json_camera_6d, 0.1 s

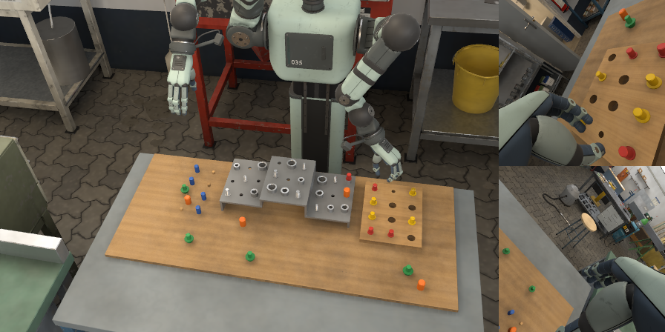R -156 -170 1380, 7 70 71, -23 70 -67, 81, tips 13 -10 103, 18 89 104, 3 90 105, -11 90 102. L 391 25 1567, 7 70 71, -81 -38 45, 25, tips 13 -20 105, 20 -58 106, 5 -58 105, -9 -34 55. Base. Camera 2103, -7 -70 -71
{"right": {"position": [-0.156, -0.170, 1.380], "rotation": [0.970, 0.114, -0.213, -0.230, 0.704, -0.672], "gripper": 0.081, "thumb": [0.013, -0.010, 0.103], "index": [0.018, 0.089, 0.104], "middle": [0.003, 0.090, 0.105], "ring": [-0.011, 0.090, 0.102]}, "left": {"position": [0.391, 0.025, 1.567], "rotation": [-0.589, 0.601, -0.540, -0.806, -0.382, 0.453], "gripper": 0.025, "thumb": [0.013, -0.020, 0.105], "index": [0.020, -0.058, 0.106], "middle": [0.005, -0.058, 0.105], "ring": [-0.009, -0.034, 0.055]}, "base": [0.000, 0.000, 0.000]}

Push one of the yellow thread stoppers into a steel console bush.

{"right": {"position": [-0.155, -0.168, 1.380], "rotation": [0.970, 0.114, -0.213, -0.230, 0.705, -0.671], "gripper": 0.081, "thumb": [0.013, -0.010, 0.103], "index": [0.018, 0.089, 0.104], "middle": [0.003, 0.090, 0.105], "ring": [-0.011, 0.090, 0.102]}, "left": {"position": [0.442, 0.038, 1.563], "rotation": [-0.562, 0.614, -0.553, -0.824, -0.362, 0.436], "gripper": 0.025, "thumb": [0.013, -0.020, 0.105], "index": [0.020, -0.058, 0.106], "middle": [0.005, -0.058, 0.105], "ring": [-0.009, -0.034, 0.054]}, "base": [0.000, 0.000, 0.000]}
